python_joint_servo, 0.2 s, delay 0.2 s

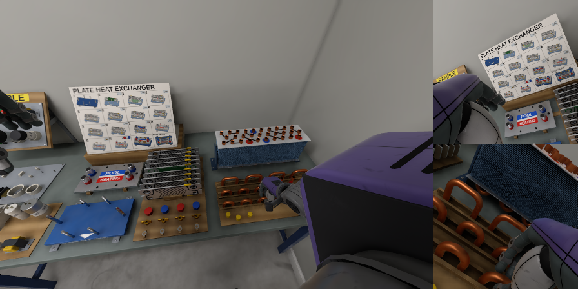R joints -25 28 13 129 12 -60 32, 268 -339 41, -1 1 -100, 94 -34 -1, 13, tips 15 32 124, 24 60 125, 6 60 125, -10 40 66. L joints 123 57 -80 127 -99 92 -111, 409 167 444, 0 0 -100, -100 0 0, 96, tips 15 12 123, 21 -106 124, 4 -106 125, -13 -107 122. Torso joints 518. Base. Head -27 44. Camera 102 -37 609, 64 -33 -70, -46 -89 0
right.servo_j([-0.441, 0.480, 0.235, 2.251, 0.210, -1.051, 0.554])
right.gripper.move(0.013)
right.move_thumb(0.015, 0.032, 0.124)
right.move_index(0.024, 0.060, 0.125)
right.move_middle(0.006, 0.060, 0.125)
right.move_ring(-0.010, 0.040, 0.066)
left.servo_j([2.153, 1.003, -1.405, 2.215, -1.736, 1.600, -1.944])
left.gripper.move(0.096)
left.move_thumb(0.015, 0.012, 0.123)
left.move_index(0.021, -0.106, 0.124)
left.move_middle(0.004, -0.106, 0.125)
left.move_ring(-0.013, -0.107, 0.122)
torso.move(0.518)
base.move(0.000, 0.000, 0.000)
head.move(-0.473, 0.769)

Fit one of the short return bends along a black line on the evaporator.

right.servo_j([-0.440, 0.480, 0.235, 2.251, 0.209, -1.052, 0.555])
right.gripper.move(0.000)
right.move_thumb(0.015, 0.034, 0.124)
right.move_index(0.024, 0.057, 0.125)
right.move_middle(0.006, 0.057, 0.125)
